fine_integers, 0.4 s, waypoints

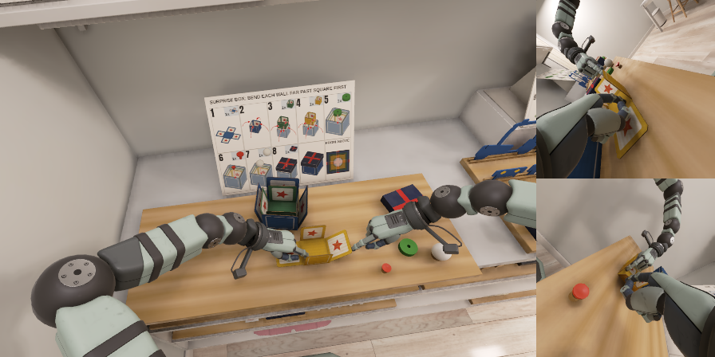R 424 -132 56, 1 18 -98, 3 98 19, 0, tips 28 65 80, 24 94 102, 5 33 53, -9 31 49. L 436 85 20, -1 -15 -99, 3 99 -15, 0, tips 28 -66 79, 24 -93 101, 4 -33 53, -8 -32 49. Base. Camera 165 133 715, 61 -4 -79, -12 -99 -5
42415,-13151,5616,540,31201,2910,0,2783,6527,7952,2397,9373,10162,485,3349,5347,-862,3116,4928,43632,8509,1982,-521,-31282,2317,0,2794,-6579,7891,2415,-9270,10143,438,-3337,5329,-819,-3178,4927,0,0,0

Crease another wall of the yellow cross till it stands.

42551,-9061,7273,520,31215,2785,0,2782,6522,7947,2442,9776,9975,483,3350,5338,-860,3119,4920,43598,8665,1426,-470,-31294,1986,0,2847,-6640,7920,2316,-8772,10336,438,-3339,5320,-845,-3163,4979,3,0,0
